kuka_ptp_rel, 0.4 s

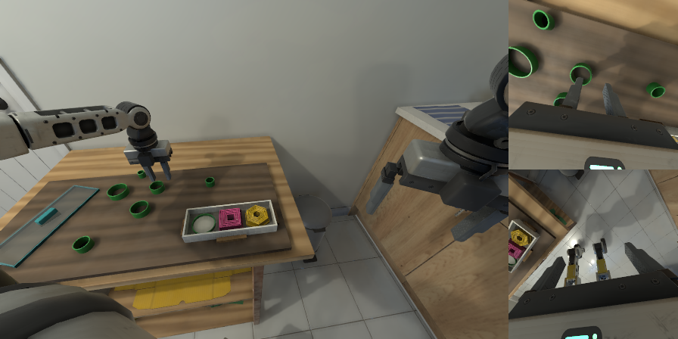R joints 97 40 -82 115 -79 99 -104, 377 -129 1039, 0 0 -100, 0 -100 0, 110. L joints 82 79 -95 87 90 -77 40, 403 490 876, 0 -1 -100, 53 -85 0, 38. Torso joints 411. Base. Camera 117 34 1292, 69 30 -66, 40 -92 0

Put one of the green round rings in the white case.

R: PTP_REL {A1 0.15, A2 -0.04, A3 0.11, A4 -0.09, A5 0.18, A6 0.15, A7 -0.01}
L: PTP_REL {A1 2.77, A2 -4.47, A3 -4.49, A4 -23.85, A5 6.47, A6 0.43, A7 -20.12}
SET_torso({t1 -1.5})
